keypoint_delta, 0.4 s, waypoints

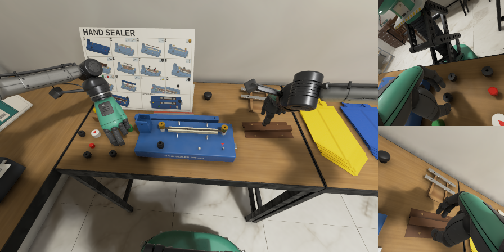R 253 409 354, 0 100 -1, 35 0 93, 33, tips 14 23 125, 24 70 126, 6 70 125, -10 40 66, -21 39 59. L -253 455 312, 0 100 0, -49 0 87, 33, tips 16 -22 125, 24 -71 125, 7 -70 125, -10 -40 66, -21 -39 60. Base. Head 4 43. Camera 495, -1 79 62, 100 1 0

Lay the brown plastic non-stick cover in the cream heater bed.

R531511509516501497485500504t501499500i500501500m500500500r500501500l500500500 L500499500498500505502500497t500500500i500500500r500500500l500500500 B500500500
